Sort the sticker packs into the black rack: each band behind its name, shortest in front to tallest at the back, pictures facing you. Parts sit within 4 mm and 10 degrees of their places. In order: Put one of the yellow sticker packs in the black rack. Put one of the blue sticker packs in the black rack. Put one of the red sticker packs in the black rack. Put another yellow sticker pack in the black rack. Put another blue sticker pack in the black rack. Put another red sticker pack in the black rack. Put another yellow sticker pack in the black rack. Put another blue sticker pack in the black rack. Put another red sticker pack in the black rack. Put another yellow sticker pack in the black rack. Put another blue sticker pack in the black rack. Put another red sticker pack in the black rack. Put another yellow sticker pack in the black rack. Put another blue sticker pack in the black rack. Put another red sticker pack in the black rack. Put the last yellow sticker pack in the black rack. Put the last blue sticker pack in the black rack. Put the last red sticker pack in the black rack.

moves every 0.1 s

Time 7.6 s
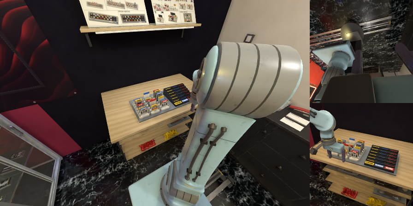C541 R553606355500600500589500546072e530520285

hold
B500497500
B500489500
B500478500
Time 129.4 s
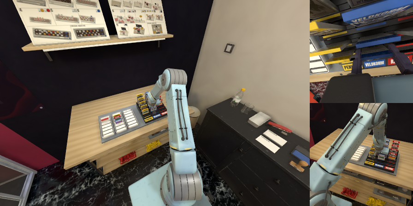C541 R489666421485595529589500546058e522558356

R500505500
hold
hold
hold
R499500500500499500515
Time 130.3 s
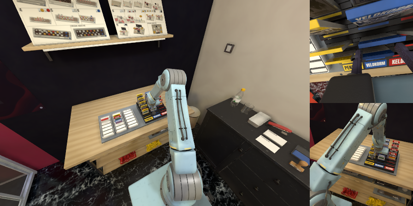C541 R488666420485595529588500547072e521558356

R499487500
R499480499
R498474496
R492472489
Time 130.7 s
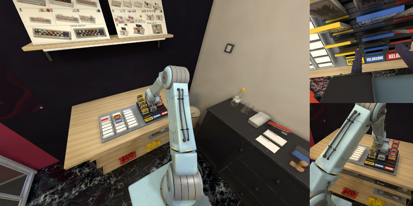C541 R487658419485595529589500546072e522553352

R483473482499500500500
R472476477498500499500
R464480474498500499500
R457485476497500499500
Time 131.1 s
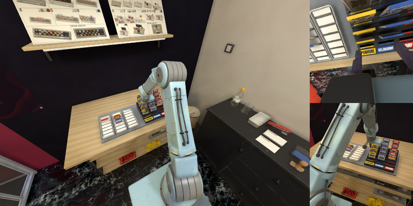C541 R474646408486595527589500546072e515545343

R454489478497500498500
R452494481497500498500e472500493
R450497483497500499500e473505496
R450500486497500499500e470509498
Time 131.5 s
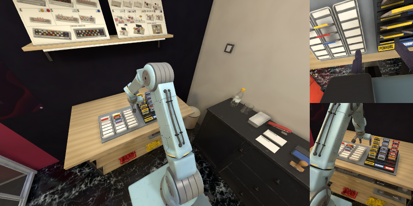C541 R455644401488597523589500546072e503545339

R449503487498500499500e468512500
R449506488498500499500
R449509490497500498500
R450513492497500498500
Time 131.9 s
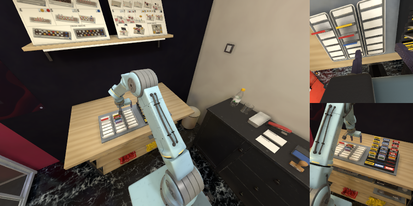C541 R430647395491598518589499546072e488552339

R452517493498500499500
R457522493498499499500
R463526494
R474529497499500500500
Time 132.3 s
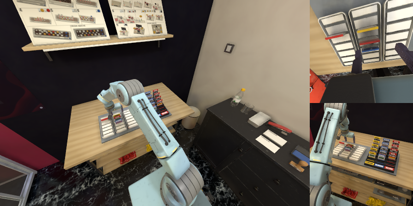C541 R412657392493599516588499547072e474564341

R487530498
R496529499
R499527500
R501519501
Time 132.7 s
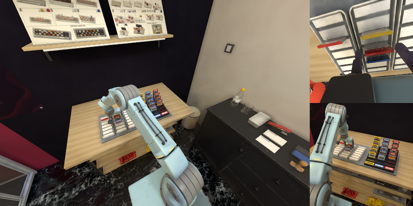C541 R410670392492599515589500546072e469573344

R503511501
R502505501
R501502500
hold
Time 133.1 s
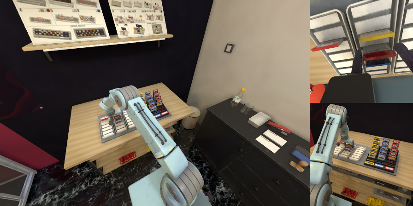C541 R411672392492599515589500546072e468574345

hold
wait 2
R501500501500500500484
R503500502
hold
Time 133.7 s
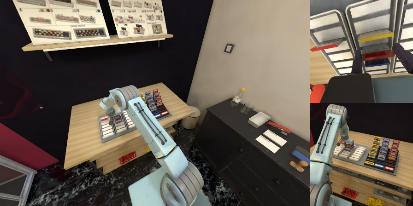C541 R411672393492599515589500546061e469574345

R501498500
R500493500500500500497
R501486500
R503476501
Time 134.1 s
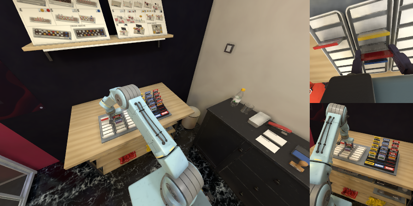C541 R412668393492599515589500546057e470572344

R506469502
R517466505
R529466508
R540469510
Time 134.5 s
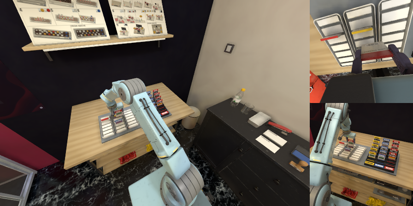C541 R419654395492598515589500546057e477562342

R545473511
R547477512e537477501
R549479512
R550482513
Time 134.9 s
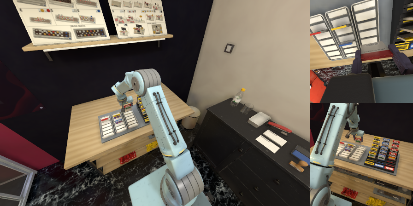C541 R440644400492598516589500546057e493551342

R549484513
R551486514
R552488515
R552490515
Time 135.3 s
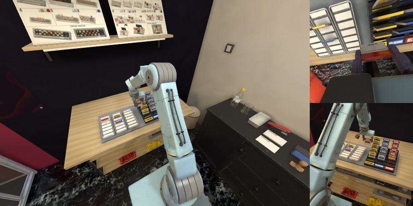C541 R459638405492598516589500547057e507545341

R552493516
R551496518
R550500519
R550505521
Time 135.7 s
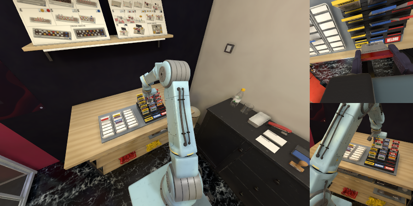C541 R484635414492599515589500547057e520544342

R549510522
R542518522
R534526522
R525534520
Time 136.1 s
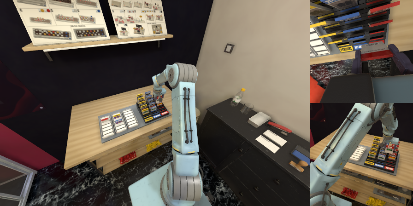C541 R503643424492599515588500547057e529551349

R516538517e510526522
R506536511e506524519
R502531506
R500521502
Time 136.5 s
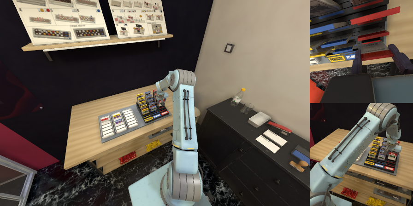C541 R507658429492599515589500547057e532561358

R500512500
R500505500
hold
hold
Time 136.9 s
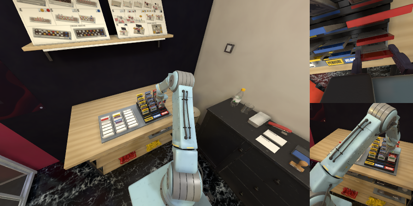C541 R507661429492598516589500546057e532562359

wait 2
R500502500
R500504500
R500509500
R500512500
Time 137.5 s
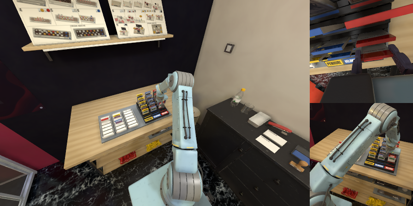C541 R507663430492599515589500546057e531563360

R500512500
R500508500
R500505500
hold
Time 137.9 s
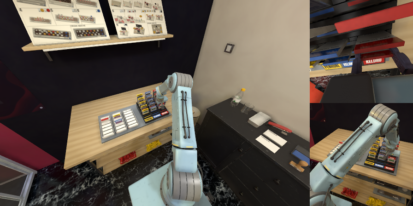C541 R507667430492599515589500546058e531565361

hold
R499500499500500500515
R498500499
R497499499
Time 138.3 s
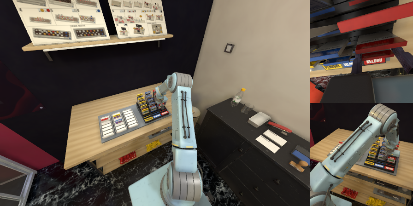C541 R507667429492599515589500546065e531565361

R498497499
R498492499
R499486499
R497477499
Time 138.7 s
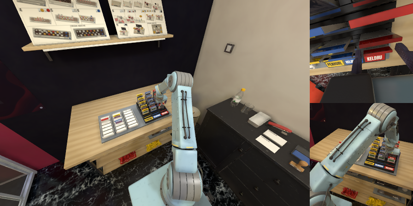C541 R506664429492599515589500546072e531563360

R494469499
R484469496
R474473493
R462479490
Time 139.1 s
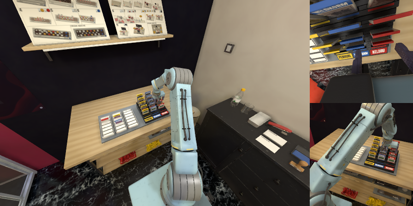C541 R497650427492598516589499546072e527556355

R454483488
R449488486500501500500
R448492485
R448495484
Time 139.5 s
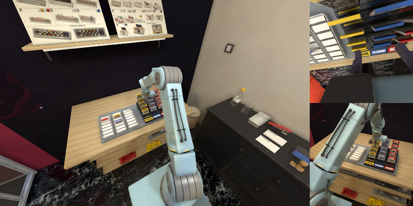C541 R475645420493598516589499546072e514553351

R447497484
R447499484
R447501484
R447503484
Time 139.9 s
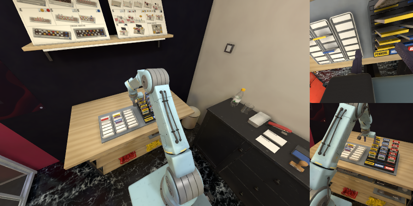C541 R455645414493598516589500546072e500554348

R448504485
R448507484e470514498
R449509485
R449513485
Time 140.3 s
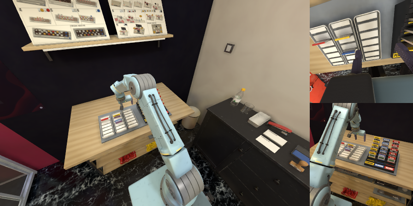C541 R429648406493599516589500546072e486560346

R449516485
R453521486
R459525489
R469529492
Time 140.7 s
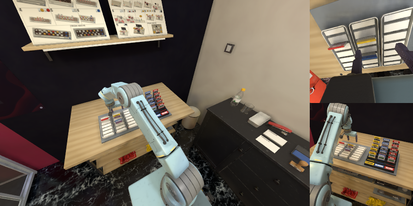C541 R410658400493599515589500546072e472571345

R480532495
R491532498
R497529499
R501521500
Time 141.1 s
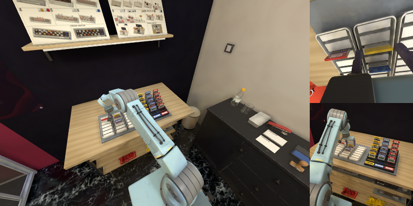C541 R406671399493599515589500546072e466580346

R503512501
R503505502
hold
hold
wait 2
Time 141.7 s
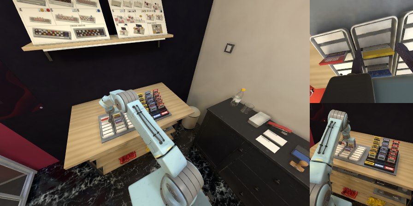C541 R407673400492599515589500546072e466582347

R501500500500500500484
hold
R501500501
R501499501
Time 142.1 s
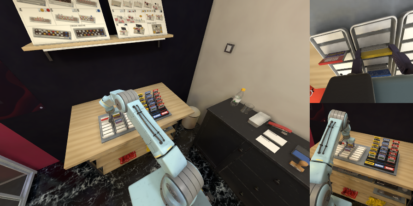C541 R407673400492598515589500546058e466582347

R501493500500500500497
R500486500
R502477500
R507469499
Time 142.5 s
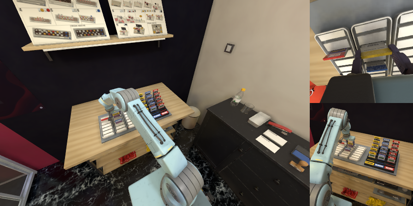C541 R408667400492598516589500546057e468578346

R519467497
R531469496
R541474495
R548479494
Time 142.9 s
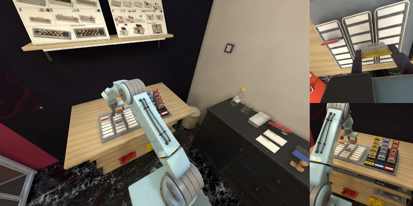C541 R420654398492598516589500546057e478563343

R552486494e537468496
R554491496
R554496498
R555500500
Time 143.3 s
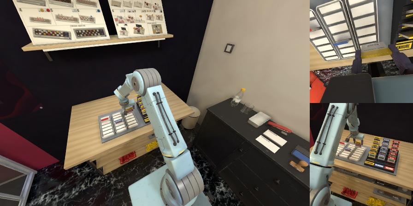C541 R441650397492598516589500546057e493551341

R554506504
R552512507
R548519511
R541523514
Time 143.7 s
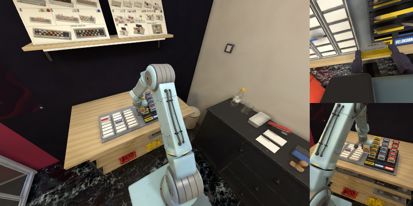C541 R466655400492598516589500546057e506548344

R527525513
R516523509
R507518504
R501512501
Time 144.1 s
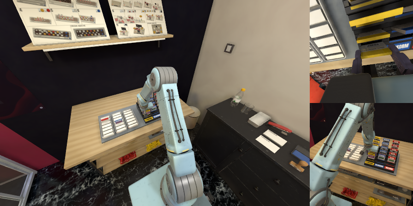C541 R475664404492598515589500546057e509553350

R499505500
hold
R500500500
hold
hold
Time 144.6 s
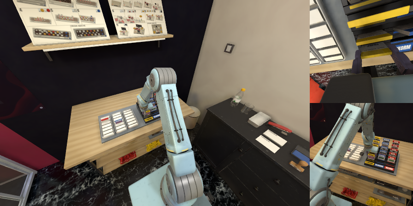C541 R475666404492598516589500546057e508554350

R500501499
R501503499
R501507499
R500511500
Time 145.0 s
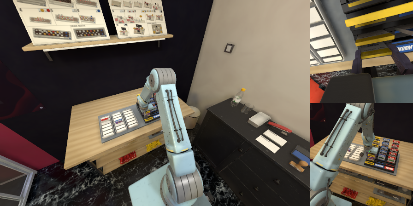C541 R475668403492598516589500546057e508555351

R500512500
R500509500
hold
R500501500
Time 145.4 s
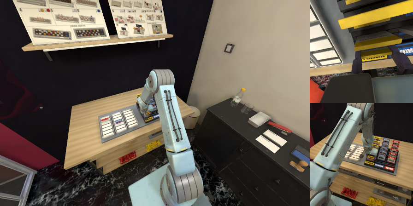C541 R475671403492598516589500546057e507557353

hold
hold
R499500500500499500515
R498500499
R498499499500500500500
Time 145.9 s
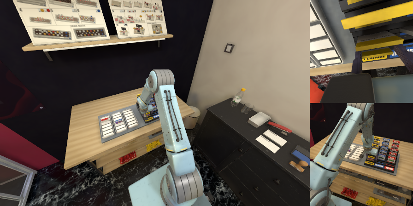C541 R474671403492598515589500546072e507557353

R498497499
R499493499
R499488499
R497479499
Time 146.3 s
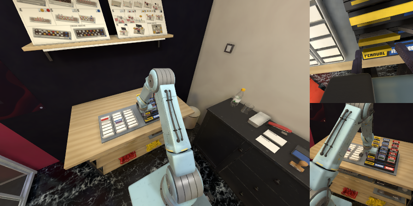C541 R474667403492598515589500546072e507555351

R493471497
R485469493
R474470490
R463474488
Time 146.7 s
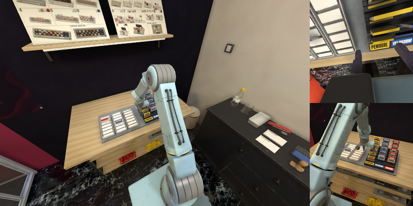C541 R465654399492598516589500546072e506548344

R457480487
R453486486e478500491
R451491486
R451498487
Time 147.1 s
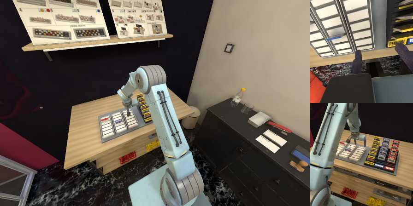C541 R444648393492598516589500546072e496548339

R450503487
R451509487
R453514487
R458521488
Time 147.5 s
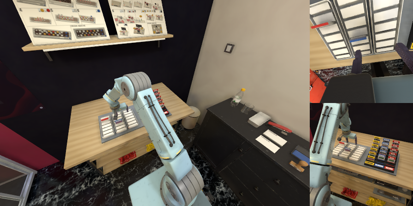C541 R423653387492599515589500546072e482554338

R465526490
R475530493
R485531496500500500500
R493529498
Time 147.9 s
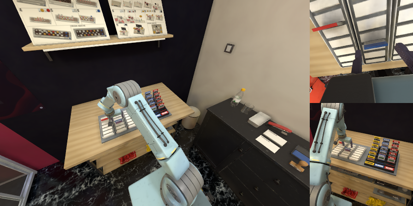C541 R414666384493599515589499546072e471564339

R499525500
R502518501
R503511501
R502505501
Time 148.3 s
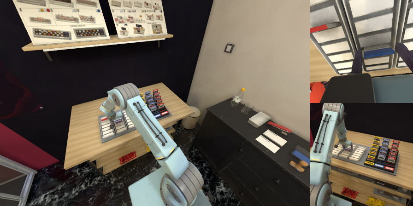C541 R414673385493599515589500546072e469569341

hold
hold
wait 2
R502500501500500500484
R503500501
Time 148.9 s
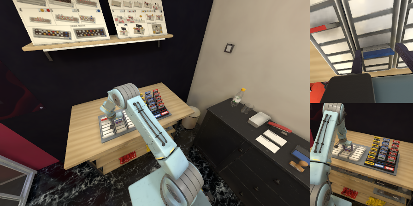C541 R415673385493599515589500546072e469569341

R503500501
R502499501
R501493501500500500497
R500486500
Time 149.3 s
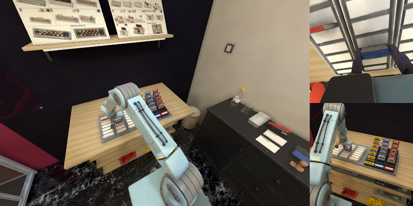C541 R416672385492599515589500546058e470568341

R502476500
R507468502
R517463505
R527464508
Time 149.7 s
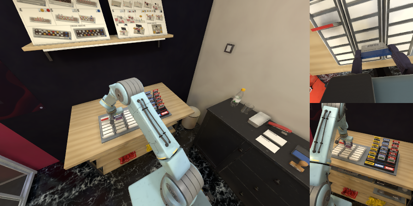C541 R419659386492599515589500546057e475560339

R537469512
R544475513
R547482515
R548486517e536486505
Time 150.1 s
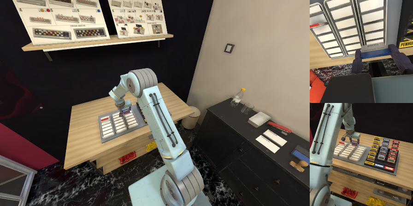C541 R435648391492598516589500546057e489550338

R549489518
R550491518
R551494518
R549498518
